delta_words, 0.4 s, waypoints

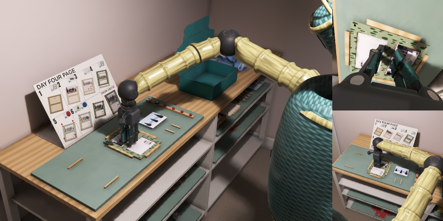R -130 989 1405, 0 100 0, -83 0 56, 30. Camera 1044, 1 52 86, 100 -3 0

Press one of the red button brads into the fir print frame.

R up 9
